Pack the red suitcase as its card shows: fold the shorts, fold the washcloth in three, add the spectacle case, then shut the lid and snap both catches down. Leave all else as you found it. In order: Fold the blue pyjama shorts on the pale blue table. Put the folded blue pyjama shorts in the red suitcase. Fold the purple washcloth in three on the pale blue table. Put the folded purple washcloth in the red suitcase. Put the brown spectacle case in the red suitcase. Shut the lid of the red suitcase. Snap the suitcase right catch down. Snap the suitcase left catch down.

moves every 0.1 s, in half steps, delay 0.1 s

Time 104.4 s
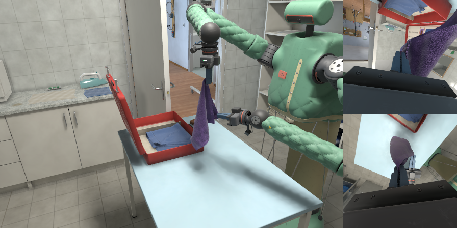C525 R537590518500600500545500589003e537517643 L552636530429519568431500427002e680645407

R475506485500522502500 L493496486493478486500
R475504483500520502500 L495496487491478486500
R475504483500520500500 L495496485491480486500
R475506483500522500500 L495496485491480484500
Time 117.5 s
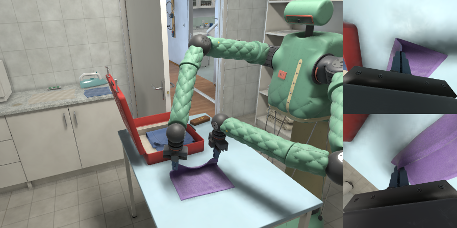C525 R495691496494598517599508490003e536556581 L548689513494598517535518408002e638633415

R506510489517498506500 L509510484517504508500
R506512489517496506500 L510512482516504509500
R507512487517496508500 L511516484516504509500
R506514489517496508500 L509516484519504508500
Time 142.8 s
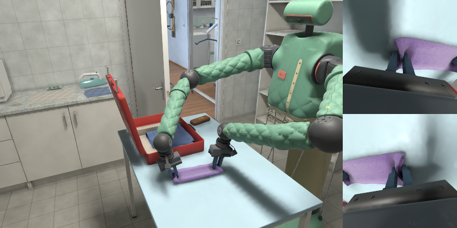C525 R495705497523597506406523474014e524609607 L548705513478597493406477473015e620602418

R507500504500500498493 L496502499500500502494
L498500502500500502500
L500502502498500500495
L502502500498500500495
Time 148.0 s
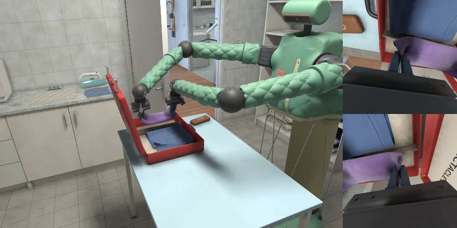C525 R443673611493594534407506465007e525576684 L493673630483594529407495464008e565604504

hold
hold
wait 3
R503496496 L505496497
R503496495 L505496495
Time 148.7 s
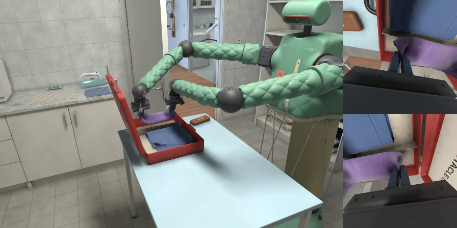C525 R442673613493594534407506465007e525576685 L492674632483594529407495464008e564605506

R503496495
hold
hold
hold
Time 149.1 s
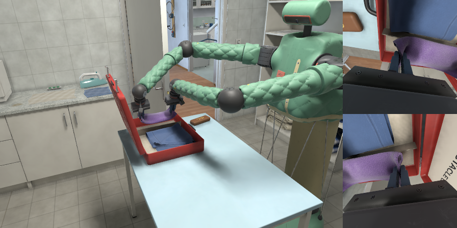C525 R442674612493594534407506465007e525576684 L492674631483594529407495464008e564605506

R501496504 L501496504
R498496512500500502500 L498496512502498498500
R494498521 L496498522
R490500527502500502500 L494500527502500498500e495512544
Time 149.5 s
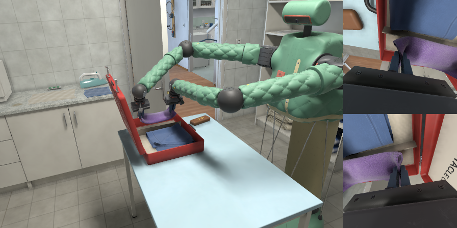C525 R442674614492594534407505465007e525577685 L491674633483594530407496463008e564605507

R489504532502500502500 L491504533
R491506533 L491506535502500500500
R492508531502500502500 L492510531504500499500
R493510525501500504500 L494510527
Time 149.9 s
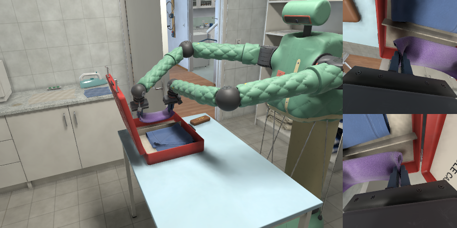C525 R439676621492594534406505465007e526578688 L489676640484594531407496463008e563606514

R494514519 L496514520
R495520515499498504500 L499518516502498498500
R498528512 L498528512
R498534512 L498534510
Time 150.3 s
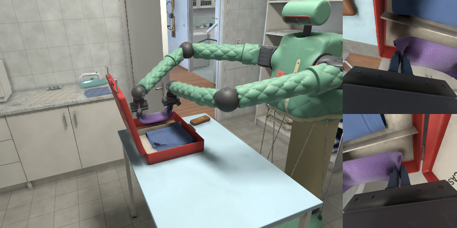C525 R437680625489593534407502465007e527579690 L487680644485593533407498463008e563610520

R498536508500500502500 L501536506500500498500e505532534
R501536504499500504500 L503538505e506530532
R502536500 L502534502500500498500
R502534500498498502500 L504534501
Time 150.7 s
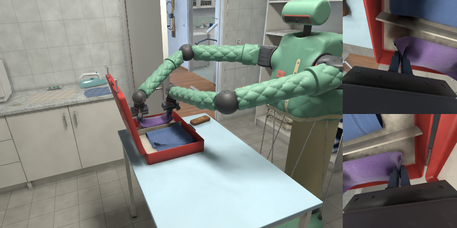C525 R437688627489593534406501465007e526583690 L486688646486593533407499463008e564615523

R502532498498498502500 L504534499500500498500
R502532500 L502534498
R502530498 L502530498498500498500
R502524498498500502500 L504526499
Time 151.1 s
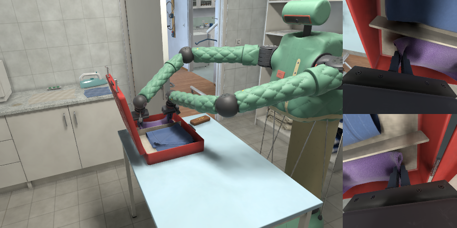C525 R437696627488594533407501464007e526588689 L486696646487594533407500463008e565620525

R502516498 L504516501500500498500
R502508500 L504508501
R502500498
L504498499
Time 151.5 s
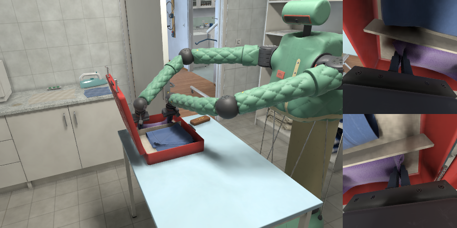C525 R437701627488594532407500464007e526590689 L486701646488594532407500464008e566623527

R502496498
hold
R502496498500500500505 L504498499500500500510
R500496498
R498496498500500502511 L506496499
R495496497 L512496502e500504518
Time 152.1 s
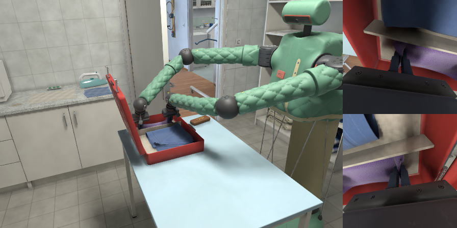C525 R437701627488594532407500464007e526590688 L486701646487594532407500464008e566623527

R491496496e490512469 L517494506
R483494492 L527494508
R478492489 L533494509
R486490491 L525490505
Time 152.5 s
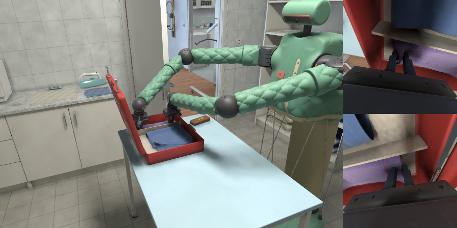C525 R434701626487594532407499464018e525590686 L490701648488594532407500464018e566622526

R495484493 L512484500
R503472496 L507472495
R507462493 L506464493
R508458491 L506462491
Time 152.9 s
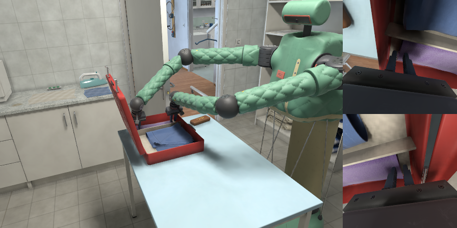C525 R431698625487594532407499464018e524589684 L493698648488594532407500464018e565620524

R508462491 L508462491
R508466491 L504464491
R510466490 L504466489e498490502
R512468490 L505468487e498492500
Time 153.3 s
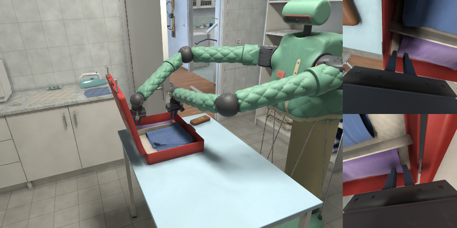C525 R432691623487594532407499464018e525586686 L493691646488594532407500463018e565617521

R512468490 L505468487e498492500
R515468489 L505470487
R515466487 L505468485
R517468489 L506470483
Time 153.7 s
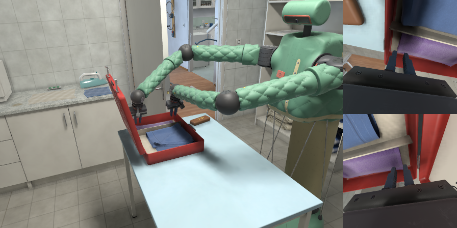C525 R435685621487594531407499464018e525583687 L494685644488594532407500464018e564613517

R517470487 L506470481
R517474487 L506474483
R515476489 L503476484
R512482492 L504482491
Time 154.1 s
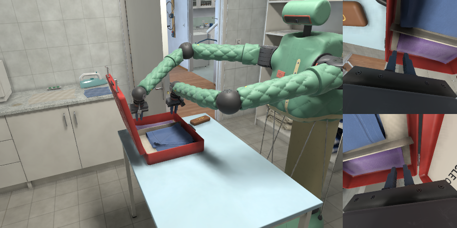C525 R437680619487594531407499464018e526580688 L495680641488594532407500463018e564610513

R509488496 L504488493
R507494497
hold
R502496498 L502496498
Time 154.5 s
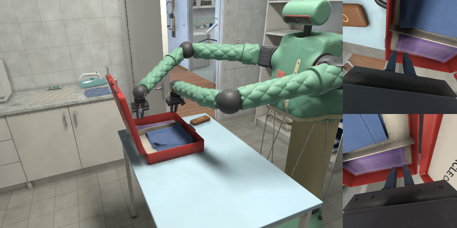C525 R439677617487594532407499464018e526579689 L495677639488594532407500464018e564609511

hold
hold
B503505497
B507514492
B513523486
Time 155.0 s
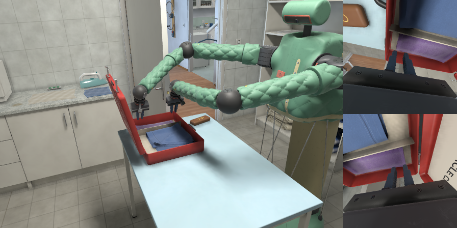C525 R439677617487594531407499465018e526579688 L495677639488594532407500464018e564609511

B518531480
B522538475
B523542474
B524544474
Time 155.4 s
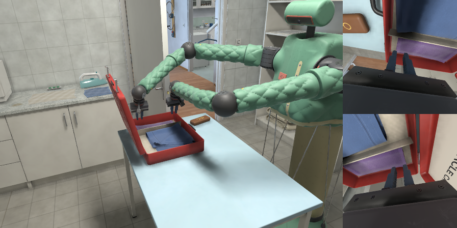C525 R438677616489594533404499471018e529579683 L495677634490594533405501470018e557609503

B524543474
B522539477
B519534480
B515527484
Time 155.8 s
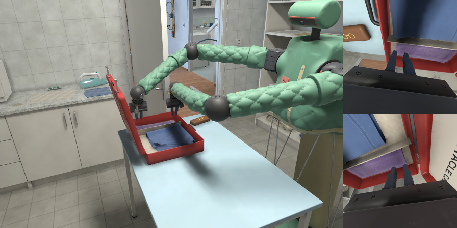C525 R438677615492594533402499478018e534579675 L496677628492594534403500477018e548609494

B511520488
B506510494
hold
hold
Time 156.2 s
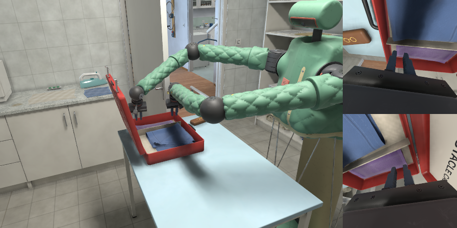C525 R437677615493594533402499481018e536579671 L496677626494594534402501480018e543609490

hold
hold
hold
R507494497500502500500 L507494487
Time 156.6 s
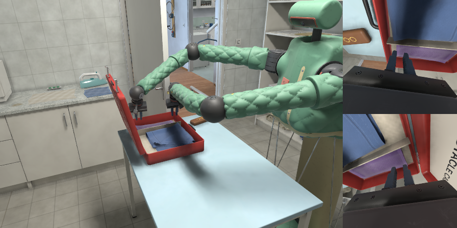C525 R438677615493594533402499481018e536579671 L496677627493594534402500480018e543609490

R514490501498504502505 L513490478498498500497
R524486501497506504500 L518484463496498501497
R535482501497508504509 L523478450496498501500
R542480503495510503500 L526476434494496499500e500488451
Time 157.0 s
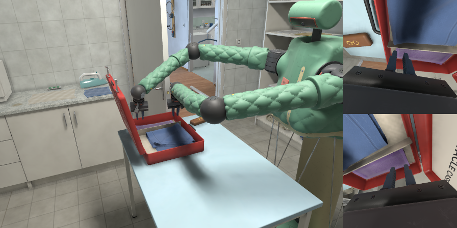C525 R440676615493594532401498483023e537578673 L498676622493594533402500479017e543608485

R549478502493510505505 L530474424492496498500e499478447
R553480503493510505500 L531474421492496498500
R556484507493512505505 L531478419492496498496
R557484510493512505500 L531476421492496498500
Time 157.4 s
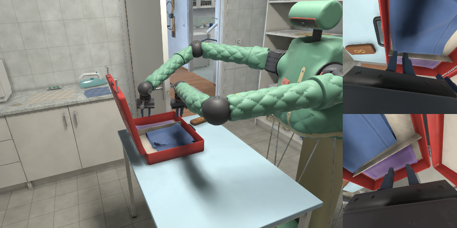C525 R451672616491596528401493492037e543577682 L504671605492596527403499476011e542602471

R558486514495512505505e528500534 L533478419492496498500e507480444
R560490516493514503500e526502532 L533480419492496498500
R563492519493518503505e530506535 L531480417492494498500
R567498522491522502500 L534484415492494498500
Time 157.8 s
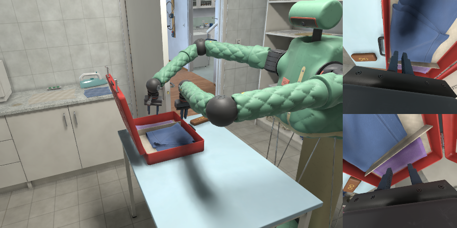C525 R463670620491597524401490502047e551576692 L511666588492597522404498473011e544596456

R569498524492524500506 L534484415493496496503
R576498528490526500500 L534484413493496496500
R578498526490526500506 L534484413493496496497e521488437
R584498529490526500500 L537484412493496496500e523484435
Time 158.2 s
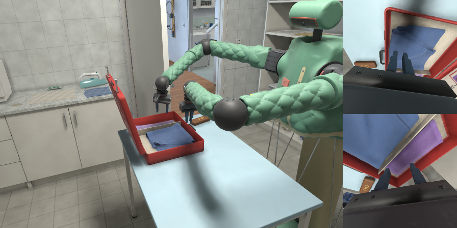C525 R478670625494598519403490521059e562578703 L518664570493598516405498469014e548593440

R584498529492526500505 L536486414493496494500e525488438
R585502532492526500500 L534490415493496494500
R584500529489526502506 L531486419493496496500
R583502531490526500500 L530492422491496496500
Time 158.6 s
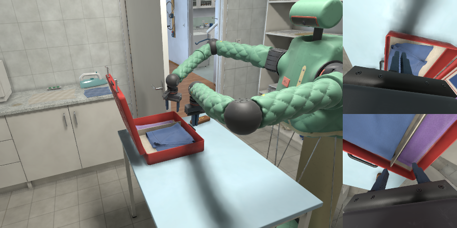C525 R496671632496599513409491540070e576580715 L525661551495599511406500466006e555589425

R582500529492524500500 L529490430493496496500
R583506531492524498500 L526492434493498496504
R587512534494526499505 L525494436495500497503
R588518537494526499500 L525494440496500497503
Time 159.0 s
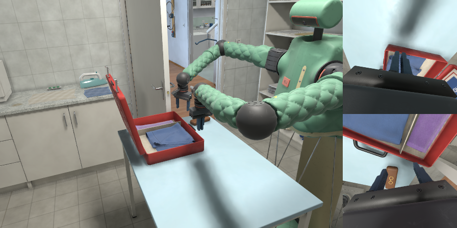C525 R511672638497600508417493555070e595585726 L530660538497600506407500464006e561587413

R592526539494526499500 L525494440496500499490e526484462
R588532540494526499500 L522494443494500499500e523480466
R582538537494526499504 L521494447e522488472
R565542530496524499500e554510513 L520494453496500497500e520498473
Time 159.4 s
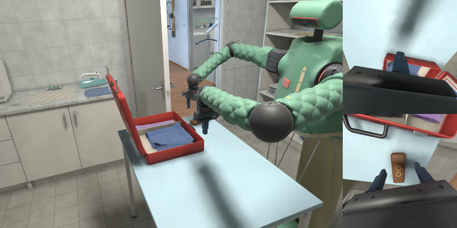C525 R530678647499600504429496570075e615591733 L535659526498600503407500464000e568584404

R552550525496524497500e539512508 L517498455496500497500
R535556517496518497500e516512503 L514500462496500499500
R522560511498512500500 L511496468
R515566505500508500500 L511498476
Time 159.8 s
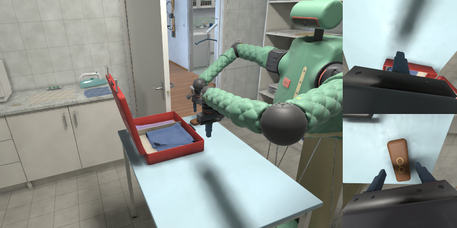C525 R541690653500600500442500582079e626593736 L538659516499600501407500464000e573582397

R510562502 L510498482
R506546499500502500500 L507498487
R504530499 L506498491
R502512498
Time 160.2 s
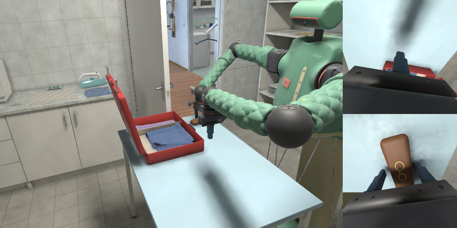C525 R543703654501600500445500583079e623593735 L540659513499600500407500464000e576582394

R504502501
hold
R502496498
R500496498500500500494
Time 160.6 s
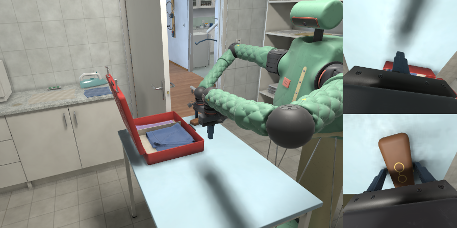C525 R543704654501600500445500583079e622593735 L540659513499600500407500464000e576582393

hold
hold
R502496498500500502494
hold
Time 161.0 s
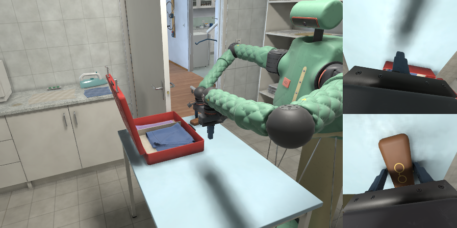C525 R543704654501600500445500583068e622593735 L540659512500600500407500464000e576582393

R502496498500500500494
hold
R502498498500500500494
hold
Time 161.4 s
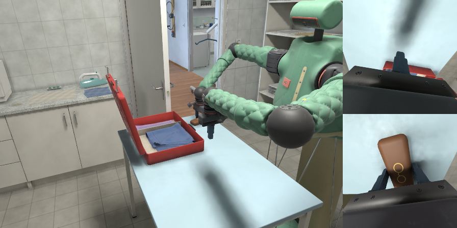C525 R543704654500600500445500583059e622593735 L540659513499600500407500464000e576582393

R502498498500500500494
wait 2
R502488498
R500476498
R498460498500502500500
R495448497
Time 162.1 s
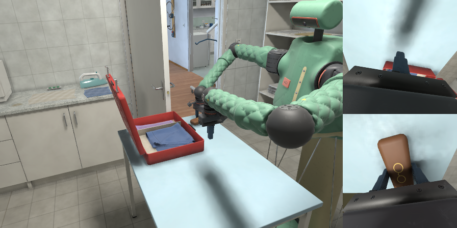C525 R543702654500600500445500583059e623593735 L540659513500600500407500464000e576582393

R487440495
R483438492502502500500
R475442491502504502500
R468448489500504502500
